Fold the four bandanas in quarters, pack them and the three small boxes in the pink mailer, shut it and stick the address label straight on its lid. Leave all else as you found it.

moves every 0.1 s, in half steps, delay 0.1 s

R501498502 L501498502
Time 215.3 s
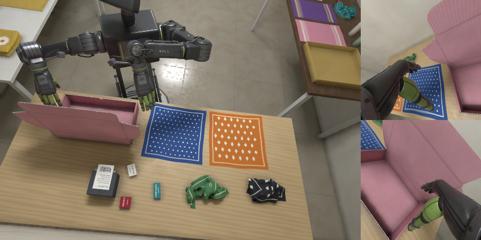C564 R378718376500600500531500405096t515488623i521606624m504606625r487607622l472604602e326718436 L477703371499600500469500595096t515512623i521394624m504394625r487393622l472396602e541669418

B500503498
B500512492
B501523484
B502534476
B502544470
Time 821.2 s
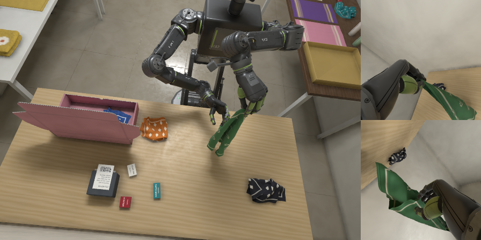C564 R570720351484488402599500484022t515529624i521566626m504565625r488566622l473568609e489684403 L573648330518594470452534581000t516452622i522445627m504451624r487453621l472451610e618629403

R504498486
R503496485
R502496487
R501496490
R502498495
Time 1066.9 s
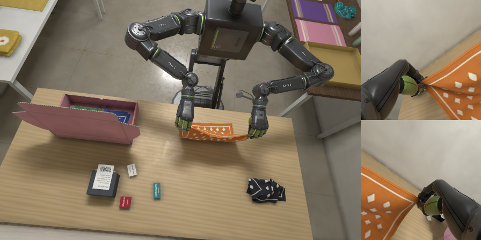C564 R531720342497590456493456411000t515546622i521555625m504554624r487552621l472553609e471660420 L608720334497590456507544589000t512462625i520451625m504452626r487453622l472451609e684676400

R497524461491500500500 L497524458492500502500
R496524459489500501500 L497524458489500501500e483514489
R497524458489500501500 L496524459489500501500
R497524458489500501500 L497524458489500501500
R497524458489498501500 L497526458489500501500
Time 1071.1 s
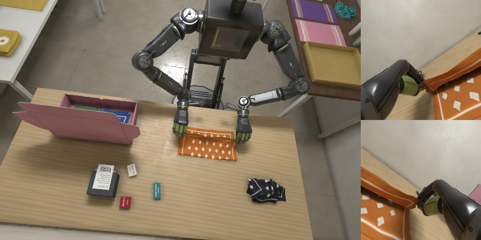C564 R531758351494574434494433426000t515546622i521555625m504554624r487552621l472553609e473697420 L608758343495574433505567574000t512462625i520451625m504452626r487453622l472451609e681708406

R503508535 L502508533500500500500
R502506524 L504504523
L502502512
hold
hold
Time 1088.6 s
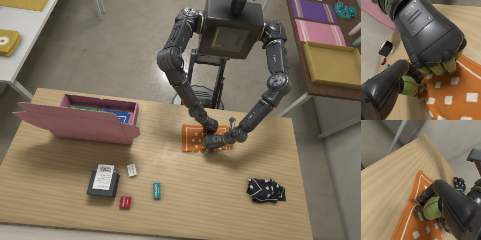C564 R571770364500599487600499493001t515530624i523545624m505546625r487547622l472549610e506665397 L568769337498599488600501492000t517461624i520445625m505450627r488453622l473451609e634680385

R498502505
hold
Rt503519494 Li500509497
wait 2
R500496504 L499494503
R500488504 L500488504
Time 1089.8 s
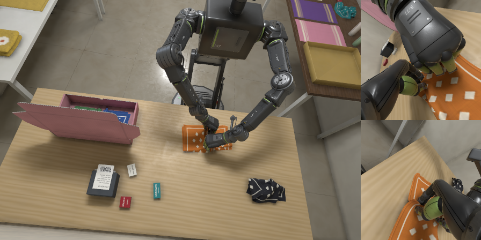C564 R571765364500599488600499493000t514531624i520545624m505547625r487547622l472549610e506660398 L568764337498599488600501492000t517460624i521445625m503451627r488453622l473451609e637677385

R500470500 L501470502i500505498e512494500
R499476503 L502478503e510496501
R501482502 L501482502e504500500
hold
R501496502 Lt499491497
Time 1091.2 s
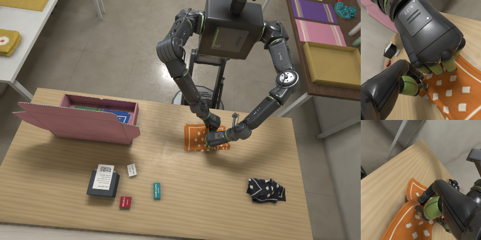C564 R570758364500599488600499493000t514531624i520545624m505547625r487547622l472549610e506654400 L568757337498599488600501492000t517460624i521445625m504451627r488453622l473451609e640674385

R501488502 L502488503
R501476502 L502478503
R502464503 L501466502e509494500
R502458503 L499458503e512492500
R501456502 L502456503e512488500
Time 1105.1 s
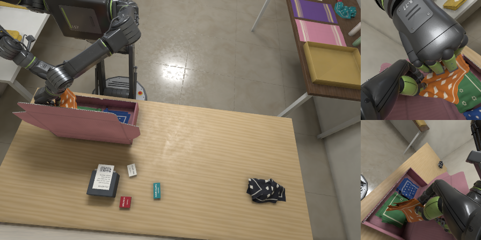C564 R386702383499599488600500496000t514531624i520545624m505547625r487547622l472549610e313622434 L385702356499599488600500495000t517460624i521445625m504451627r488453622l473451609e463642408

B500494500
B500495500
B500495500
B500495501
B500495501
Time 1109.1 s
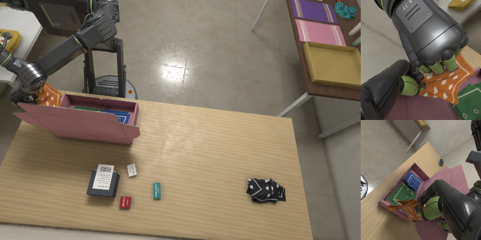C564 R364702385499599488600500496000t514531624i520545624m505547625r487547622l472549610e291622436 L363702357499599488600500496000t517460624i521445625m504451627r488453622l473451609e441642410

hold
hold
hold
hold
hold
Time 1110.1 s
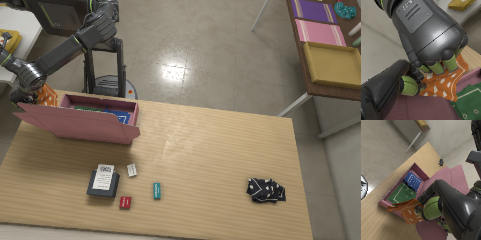C564 R364702385499599488600500496000t514531624i520545624m505547625r487547622l472549610e291622436 L363702357499599488600500496000t517460624i521445625m504451627r488453622l473451609e441642410

R466516512e460524502 L465518510
R461522512e457528501 L461522512
R466526510e462530498 L467526511
R475530509e469532494 L475530509
R488534507e478532489 L487534505
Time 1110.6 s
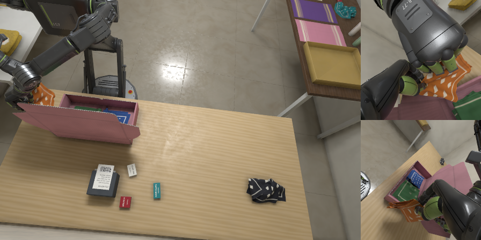C564 R355708387500599488600500496000t514531624i520545624m505547625r487547622l472549610e279630436 L353709360500599488600500496000t517460624i521445625m504451627r488453622l473451609e434644408

R497536504e487532484 L497536504
R504540503e498526480 L505540502
R507542501e506520478 L508544502
R512534500499500503500e515512478 L513534502499500503500
R517524502500502504500e523504480 L519522501498500505500
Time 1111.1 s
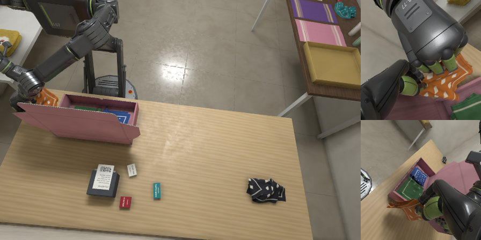C564 R354720387499599488600500496000t514531624i520545624m505547625r487547622l472549610e279635431 L353720360499599488600500496000t517460624i521445625m504451627r488453622l473451609e434649406

R530514501499502507500 L530514501499502507500
R544508501499500507500 L544508501499502507500
R554504498499500507500 L552506499501500506500
R555506499499502507500 L554508498501500506500
R549510498499502507500 L549510498499502507500
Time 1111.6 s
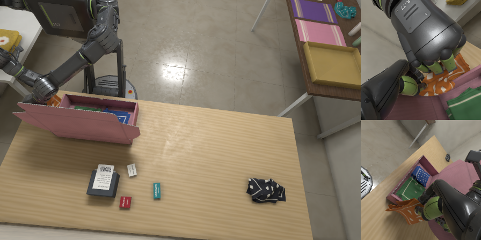C564 R364723386493599488600507495000t514530624i520545624m505547625r487547622l472549610e293632426 L363724359493599488600506495000t517460624i521445625m504451627r488453622l473451609e446654406

R543514499499500507500 L541514500499502507500
R538518499501500506500e548508480 L537518500501500506500
R536522498500500504500e540518478 L535522501501500506500
R534526499498500505500e538520479 L532528500501502506500
R532530500499502507500e541520479 L531530499501502506500
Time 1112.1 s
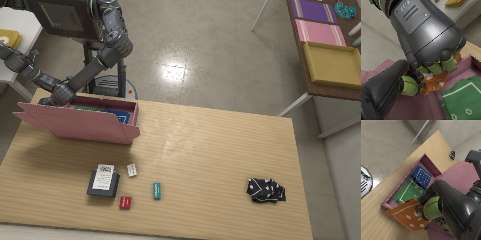C564 R375729385486598489599513495000t514530624i520545624m505547625r487547622l472549610e307633420 L374730358487598488599513495000t517460624i521445625m504451627r488453622l473451609e457661408

R532530500499502507500 L531530499500500509500
R530530501499500507500 L530532501500500509500
R530530500499500507500 L529532502500502509500
R528532501500502509500e548522487 L528530501500502509500
R525532500499502510500e543528487 L525532500500502509500
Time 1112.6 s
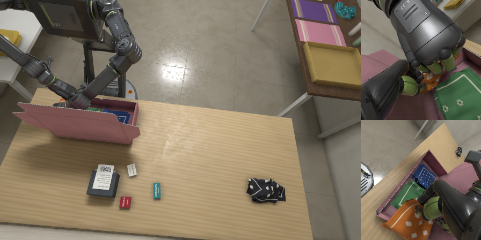C564 R384738385479597489598521494000t514530624i520545624m505547625r487547622l472549610e321638417 L382739358479597489598521493000t517460624i521445625m504451627r488453622l473451609e464672410

R525532500499502510500e542530488 L525534500501502511500
R526534502500502509500e541534487 L525534500500500512500
R526532502499500510500e539536488 L525532500500500512500
R525532500499500510500e537540489 L525534500500502509500
R527534499501502511500e535544490 L525534500500502509500
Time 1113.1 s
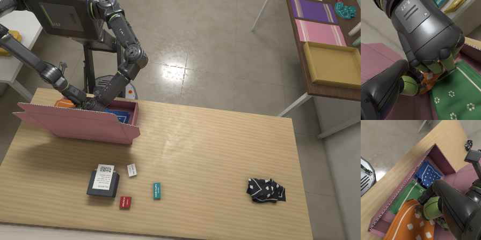C564 R391748384469594490595531493000t514530624i520545624m505547625r487547622l472549610e332646414 L390749357469594490595531493000t517460624i521445625m504451627r488453622l473451609e469684413

R528532501501502511500e535548490 L525532500500502512500
R528532501499502510500e530548492 L528530501500500512500
R528532501499502510500e531550494 L528530501500500509500
R528530501500500509500e530550497 L528530501500502509500
R528532501499500507500e528558496 L528532501499502507500
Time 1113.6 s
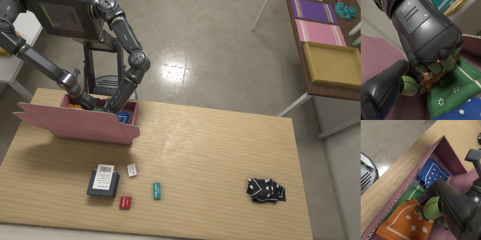C564 R399757384459591491591540491000t514530624i520545624m505547625r487547622l472549610e341659412 L398758356460591490591540491000t517460624i521445625m504451627r488453622l473451609e470694416

R528534501498500505500e524560498 L528534501500500504500
R531522499499500503500e526552502 L530522500500500504500
R532512500499500503500e525546504 L534512499
R528504501e518540504 L530502500
R520500503e515528503 L521498500
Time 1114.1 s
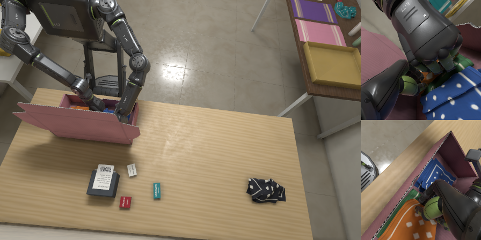C564 R407764383456589491590544491000t514530624i520545624m505547625r487547622l472549610e346670412 L406764356455589490589544491000t517460624i521445625m504451627r488453622l473451609e471699417

R510496501 L509496500
L501496502
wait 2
L499498503
hold
R497498502 L497498502
R494498501
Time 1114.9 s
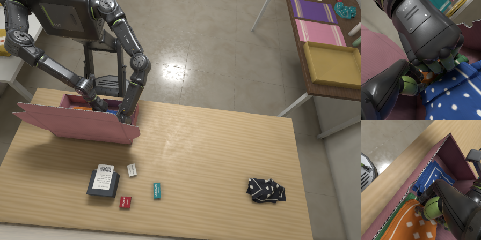C564 R410764383456589491589544491000t514530624i520545624m505547625r487547622l472549610e348673412 L409764356456589491590544491000t517460624i521445625m504451627r488453622l473451609e471699417

hold
hold
R498496501500502500500
hold
Rt502517495i500494497m500497498r500502500l500502500 Lt499493497i500503499m501503497r500499500l499498500
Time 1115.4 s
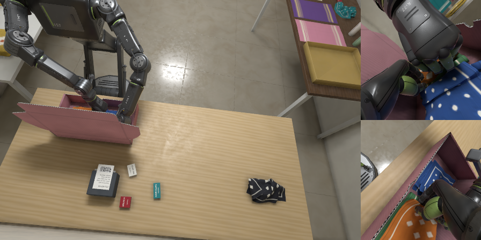C564 R409764383455589491589544491000t514530624i520545624m505547625r487547622l472549610e348673412 L408764356456589491590544491000t517460624i521445625m504451627r488453622l473451609e471699417

R499496503t502509498i501505501m499506500r500510501l499508501 L499494503t499501499i500497500m500494499r500493500l498492501
R500494504t501499500i501517501m499513500r500514500l498516501e496514497 Lt498510500i500490500m500488499r500483500l499486501
Rt500494501i500520502m500516500r500514500l500516500e494516497 L501494502t498514501i500489500m500485500r500482500l500484500
Rt500491501i499516500m500512499r501508499l501510499 Lm500489499
R498496501t500495501i500508500m500509500r500508500l501506499 Lm500492499r500494500l501494499
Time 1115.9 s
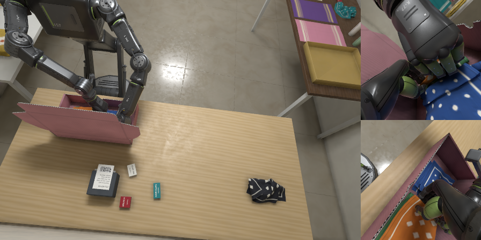C564 R410763383455589491589544491018t515529624i521563626m504561625r487561622l471565610e346675412 L409764355456589491590543491019t515470624i521435625m504438626r488436622l472436610e471698417

Rl501504499 Lm500496500l501496499
Rr500504500 L499496503l500497500
hold
hold
hold
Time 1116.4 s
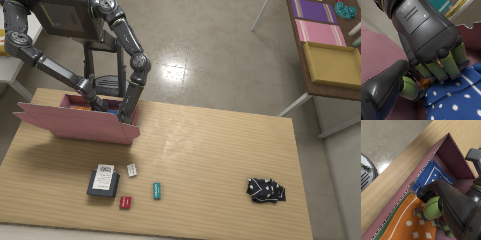C564 R410763383455589491589544491026t515526625i521567625m504567625r488568622l473570609e346675412 L409764355456589491590544491026t515474625i521433625m504432626r488432622l472430609e471698417

hold
R504488503 L504488503
R511478503e504508500 L511476503
R516468505e504508503 L515466503
R517460502500500496500e502506499 L518458504501500497500
R519454501500498491500e492502498 L520454503500500491500
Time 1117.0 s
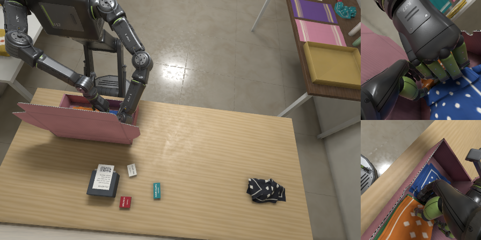C564 R414757383457590491590543491026t515526625i521567625m504567625r488568622l473570609e346675412 L412757356456589491590543491026t515474625i521433625m504432626r488432622l472430609e475694419

R515454503499498489500e484504495 L520454503499498487500
R514454504499498487500e482504492 L515454503499498487500
R512454505499498487500e477504492 L512452505499498487500
R506454506499500487500e475506491 L507450505499498487500
R502454508501500486500e467508491 L503452505499498487500
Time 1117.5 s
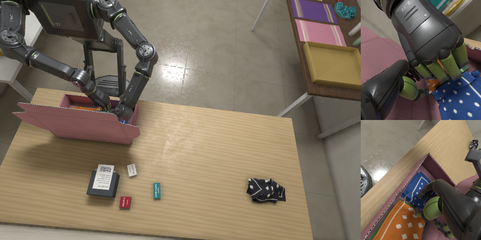C564 R418746383467594490594533492026t515526625i521567625m504567625r488568622l473570609e342674410 L417746356467594489594532492026t515474625i521433625m504432626r488432622l472430609e480684420

R498452505498498485500e467508491 L500450504498498485500
R498452505498498485500e468506492 L498450505500498484500
R497452506499498487500e474500494 L498450508501500486500
R497452506499498487500 L498450508499500487500
R498450508501498486500 L498448505498498485500
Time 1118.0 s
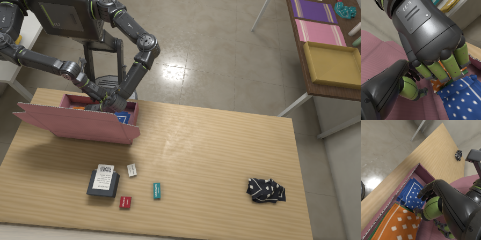C564 R419732384482598488598518494026t515526625i521567625m504567625r488568622l473570609e330674408 L418732357481598489598518494026t515474625i521433625m504432626r488432622l472430609e482671422

R498452508501498486500 L498452508498498485500
R497460506500498488500 L497460506500498488500
R498472505498500492500 L497472506501500493500
R499486503500500496500 L497484504500500496500
hold
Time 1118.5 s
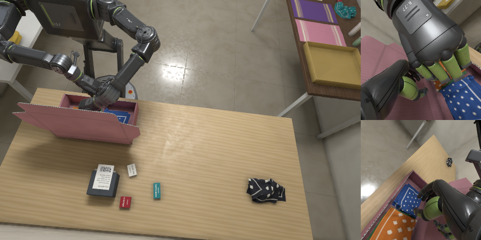C564 R419723385491599488599509495026t515526625i521567625m504567625r488568622l473570609e326672407 L418724358490599488599509495026t515474625i521433625m504432626r488432622l472430609e482664423

R497498502
hold
hold
hold
L497496502
R499498503 L497496502
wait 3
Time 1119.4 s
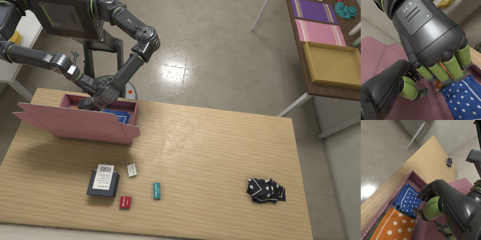C564 R419723385491599489599509495026t515526625i521567625m504567625r488568622l473570609e325672407 L418724358491599488599509495026t515474625i521433625m504432626r488432622l472430609e482664423

B500501500
B500507500
B500514499
B500522499
B500529499
B500536499
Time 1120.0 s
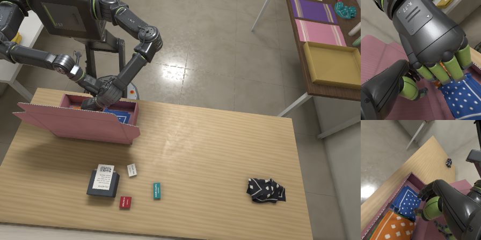C564 R425723385491599489600508495026t515526625i521567625m504567625r488568622l473570609e335672407 L424723357491599488600508495026t515474625i521433625m504432626r488432622l472430609e491664422

B500541499
B500546499
B500550499
B500553499
B500555499
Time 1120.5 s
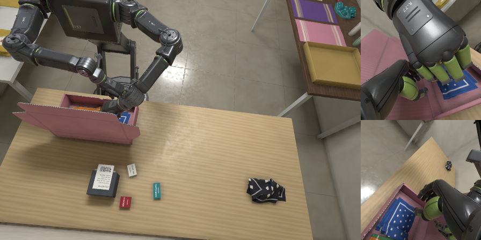C564 R447723383491599489599509494026t515526625i521567625m504567625r488568622l473570609e354672406 L446723356491599488599509494026t515474625i521433625m504432626r488432622l472430609e510664420

B500557499
B500558499
B500558499
B500555499
B500553499
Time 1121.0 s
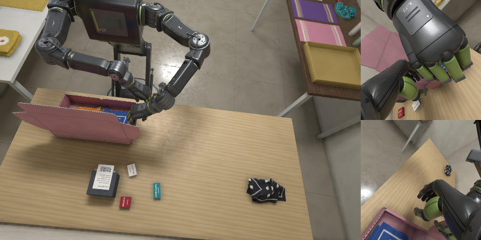C564 R481723381491599489599509494026t515526625i521567625m504567625r488568622l473570609e391672404 L480724354490599488599509494026t515474625i521433625m504432626r488432622l472430609e547664418

B500549499
B500545498
B500538499
B499533499
B499527499
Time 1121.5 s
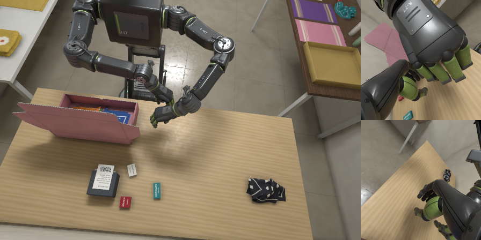C564 R506723379490599489599509493026t515526625i521567625m504567625r488568622l473570609e413672403 L504724352490599488599509494026t515474625i521433625m504432626r488432622l472430609e570663416

B500519499
B500512500
hold
B501503500
B502507500
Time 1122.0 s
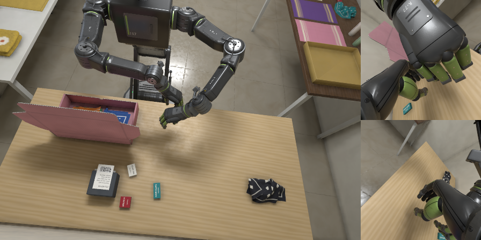C564 R513723379490599489599509493026t515526625i521567625m504567625r488568622l473570609e419672403 L511724352490599488599509493026t515474625i521433625m504432626r488432622l472430609e576663415

B502513500
B502518500
B503523500
B505528500
B506533500
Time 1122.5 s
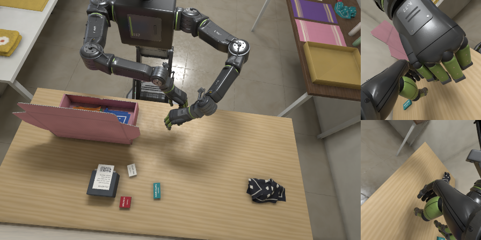C564 R520723377491599489599509493026t515526625i521567625m504567625r488568622l473570609e428672401 L519724350491599488599509493026t515474625i521433625m504432626r488432622l472430609e584664414

B506536500
L497498502 B506540500
B506544500
B507548500
B508551500
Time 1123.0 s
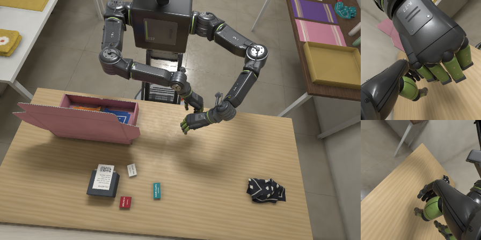C564 R543723372491599489599509493026t515526625i521567625m504567625r488568622l473570609e453672395 L541723345491599488599509493026t515474625i521433625m504432626r488432622l472430609e610664408

B509553500
B509556500
B509557500
B509558500
B509560500
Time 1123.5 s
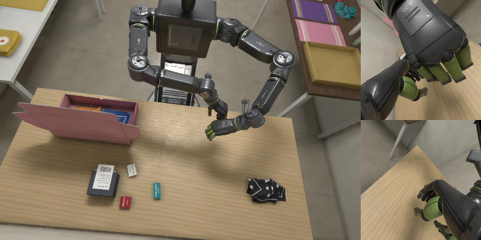C564 R574723365491599489599509493026t515526625i521567625m504567625r488568622l473570609e484672388 L572724337490599488599509493026t515474625i521433625m504432626r488432622l472430609e640664400

B509560500
B509560500
B510560500
B509558500
B509558500
